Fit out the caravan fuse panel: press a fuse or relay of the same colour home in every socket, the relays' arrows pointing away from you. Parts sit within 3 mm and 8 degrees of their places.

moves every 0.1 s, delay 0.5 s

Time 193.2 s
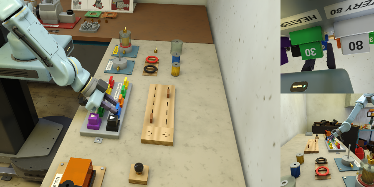C537 R482642416578562490513499599027e395543429

R500499502
hold
hold
hold
hold
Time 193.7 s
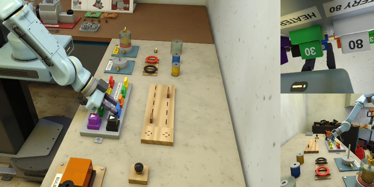C537 R482641417577562490513500599033e396543429

R500488501
R499475502
R492465503
R486461502
R480460502
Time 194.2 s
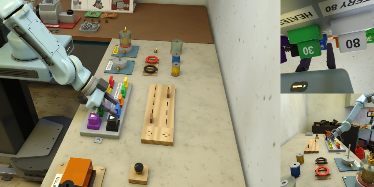C537 R482641417577563490513499599039e396543429

R479462503
R482468503
R487477502
R493489501
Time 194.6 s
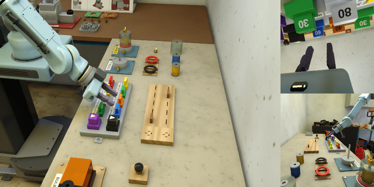C537 R479627418577563490513499599039e387534434

R498497500
hold
hold
hold
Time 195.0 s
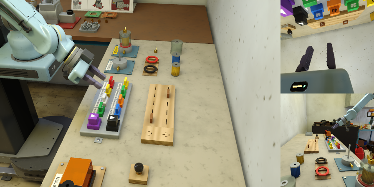C537 R471614419577563490513500599039e372528439

hold
hold
hold
hold
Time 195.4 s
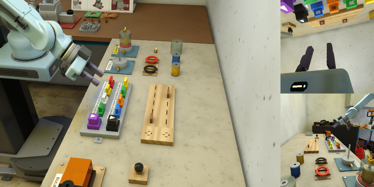C537 R471613419577563490513499599039e371528439

hold
hold
hold
hold
